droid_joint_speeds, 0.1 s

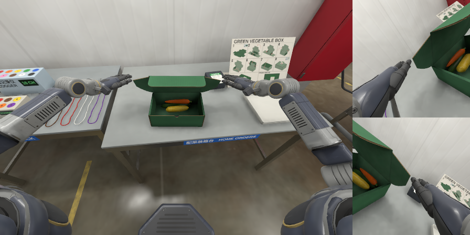R joints 60 66 -70 83 72 -50 -2, 628 -274 148, 26 21 -94, 91 27 31, 30, tips 56 104 75, 26 144 96, 4 154 102, -18 145 97, -40 123 85. L joints 62 80 -88 82 86 -36 1, 632 268 148, 25 -21 -94, -91 28 -31, 29, tips 55 -104 74, 27 -144 97, 4 -154 102, -18 -145 97, -39 -123 85. Torso joints 512. Base. Head 0 50. Camera 112 0 588, 64 0 -77, 0 -100 0

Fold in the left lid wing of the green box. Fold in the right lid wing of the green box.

[-0.01, 0.00, 0.00, -0.02, 0.01, 0.00, -0.01, 0.69, 0.000, 0.000, 0.000, 0.000, 0.000, 0.000, 0.000, 0.000, 0.000, 0.000, 0.000, 0.000, 0.000, 0.000, 0.000, -0.02, -0.01, 0.00, -0.02, -0.01, 0.00, 0.00, 0.70, 0.000, 0.000, 0.000, 0.000, 0.000, 0.000, 0.000, 0.000, 0.000, 0.000, 0.000, 0.000, 0.000, 0.000, 0.000, 0.000, 0.000, 0.000, 0.00, 0.00, 0.00]
